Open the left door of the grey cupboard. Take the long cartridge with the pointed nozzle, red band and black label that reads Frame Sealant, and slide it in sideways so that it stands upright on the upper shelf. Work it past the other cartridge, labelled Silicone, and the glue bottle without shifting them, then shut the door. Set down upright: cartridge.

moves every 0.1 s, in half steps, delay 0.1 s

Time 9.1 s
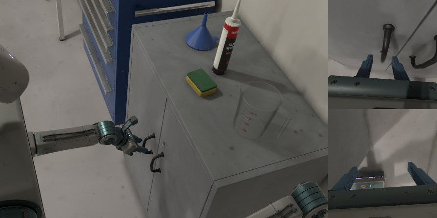C548 R609756366500600500537500407110e531735335 L517824488563571531545500411040e399770436

L510510506500500500460
hold
L503500501
hold
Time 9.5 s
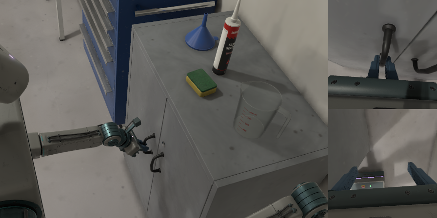C548 R609756366500600500537500407110e531735335 L520826488563571531545500411011e403771436

hold
L485500498500504500500
L465500495500508500500
L436500490500516500500
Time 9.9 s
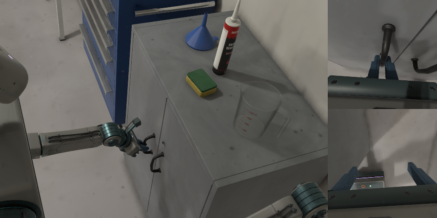C548 R609757366500600500537500407110e531735335 L519826488563571531544500410011e401770437

L411500488499520498500
L387500491499524498500
L377500497500524500500
L375500505498526501500
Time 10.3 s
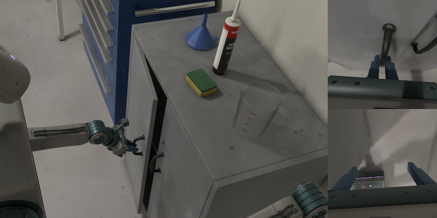C548 R609757366500600500537500407110e531735335 L507826486567570523533500405012e388767440

L380500514498526501500
L381500522499526503500
L382500529499526503500
L385500538499526503500
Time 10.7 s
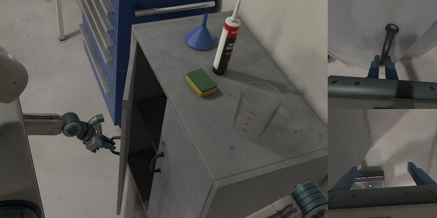C548 R609757366500600500537500407110e531735335 L482826487571570509513500401012e363752455

L387500544499526503500
L389500552499526503500
L393502559499526503500
L398502568499526503500
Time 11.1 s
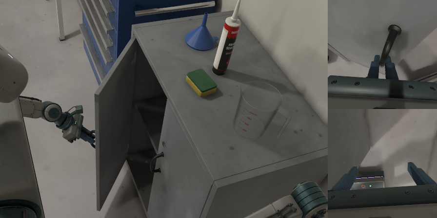C548 R609756366500600500537500407110e531735335 L463826495571570496495500400012e353736469

L402502575501526502500
L408502580501526502500
L414500586501526502500
L422502591501526502500
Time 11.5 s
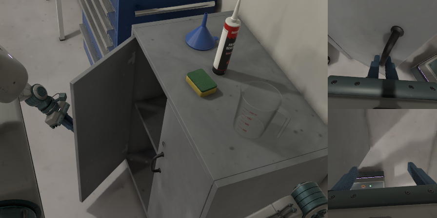C548 R609756366500600500537500407110e531735335 L446826508570570483477499403012e353726480

L428502594502526503500
L436502596502526503500
L444502597501524502500
L458502581501518502500
